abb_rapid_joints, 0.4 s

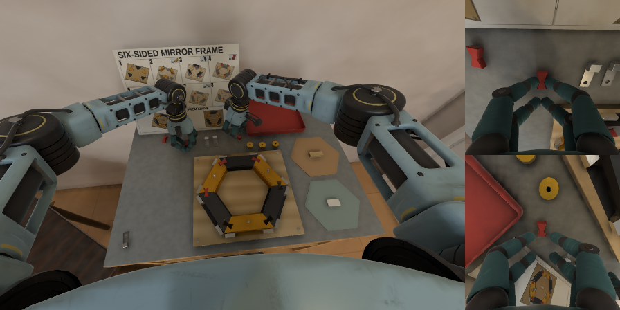R joints 80 14 -99 61 88 -67 -94, 576 -53 39, 8 11 -99, -78 62 0, 22, tips 19 -19 131, 19 19 131, -19 19 131, -19 -19 131. L joints 78 23 -97 65 -90 80 -46, 530 134 25, -14 0 -99, 1 -100 0, 7, tips 19 11 132, 19 -13 132, -19 -10 131, -19 5 132. Torso joints 751. Base. Head -5 58. Camera 124 -5 586, 53 -5 -85, -9 -100 0
T_ROB_R: MoveAbsJ [80.2,14.2,-99.3,61.2,87.7,-67.4,-93.6], vmax, fine, tool0;
T_ROB_R: g_MoveTo 21.8;
T_ROB_R: Set_thumb [18.6,-19.1,131.3];
T_ROB_R: Set_index [18.6,18.9,131.2];
T_ROB_R: Set_middle [-18.6,18.9,130.9];
T_ROB_R: Set_ring [-18.6,-18.8,131.4];
T_ROB_L: MoveAbsJ [77.9,22.8,-97.5,65.4,-89.9,80.0,-46.5], vmax, fine, tool0;
T_ROB_L: g_MoveTo 7.3;
T_ROB_L: Set_thumb [18.5,10.6,131.7];
T_ROB_L: Set_index [18.6,-12.8,132.1];
T_ROB_L: Set_middle [-18.6,-9.9,131.2];
T_ROB_L: Set_ring [-18.6,5.4,131.5];
Set_torso [750.9];
Set_base [0.0,0.0,0.0];
Set_head [-5.1,58.0];

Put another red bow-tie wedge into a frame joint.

T_ROB_R: MoveAbsJ [80.0,14.5,-99.4,61.6,87.3,-66.7,-93.4], vmax, fine, tool0;
T_ROB_R: g_MoveTo 22.3;
T_ROB_R: Set_thumb [18.6,-19.2,131.6];
T_ROB_R: Set_index [18.6,19.5,131.6];
T_ROB_R: Set_middle [-18.6,19.0,130.8];
T_ROB_R: Set_ring [-18.6,-18.8,131.3];
T_ROB_L: MoveAbsJ [82.6,29.7,-95.9,84.4,-89.2,83.2,-26.7], vmax, fine, tool0;
T_ROB_L: g_MoveTo 0.0;
T_ROB_L: Set_thumb [18.5,2.0,127.2];
T_ROB_L: Set_index [18.6,1.5,125.8];
T_ROB_L: Set_middle [-18.6,2.9,125.5];
T_ROB_L: Set_ring [-18.6,-7.7,124.9];
Set_base [0.1,0.0,0.0];
